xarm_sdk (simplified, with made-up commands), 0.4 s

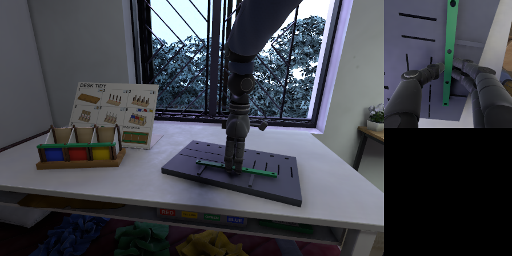R 753 -549 47, 1 -1 -100, -100 -3 -1, 15, tips 0 -19 178, 15 19 179, -15 19 179. Base. Camera 147 -626 367, 89 34 -31, 36 -93 1
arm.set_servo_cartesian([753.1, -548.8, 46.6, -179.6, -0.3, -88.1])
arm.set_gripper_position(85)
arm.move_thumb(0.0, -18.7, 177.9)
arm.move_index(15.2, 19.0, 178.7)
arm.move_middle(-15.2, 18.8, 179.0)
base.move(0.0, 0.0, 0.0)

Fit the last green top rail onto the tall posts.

arm.set_servo_cartesian([752.4, -546.8, 52.7, -179.6, -0.3, -88.1])
arm.set_gripper_position(0)
arm.move_thumb(0.0, -11.6, 174.8)
arm.move_index(15.2, 13.5, 176.4)
arm.move_middle(-15.2, 11.6, 176.7)
